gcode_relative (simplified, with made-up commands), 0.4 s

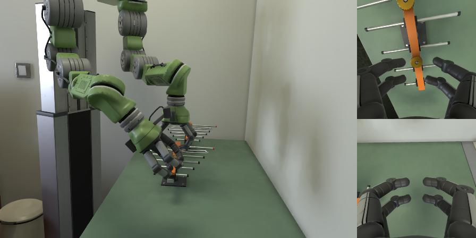R 607 -335 176, 63 29 -71, 42 -91 0, 22, tips 19 -19 131, 18 19 131, -18 19 131, -18 -19 131. L 478 -108 146, 0 0 -100, 97 23 0, 49, tips 19 38 139, 18 -27 131, -18 -28 131, -18 25 131. Base. Camera 907 -942 444, -44 88 -20, 89 45 4

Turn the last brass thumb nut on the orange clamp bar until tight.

T1 G91 G1 X0.0 Y0.0 Z0.0 A0.0 B0.0 C0.0 S22.5
T2 G91 G1 X0.4 Y-0.1 Z-1.8 A0.2 B0.0 C13.6 S28.6
T2 M100 (thumb) 0.0 -12.2 -4.6
T2 M100 (index) 0.0 2.6 0.3
T2 M100 (middle) 0.0 2.6 -0.3
T2 M100 (ring) 0.0 -1.6 0.1
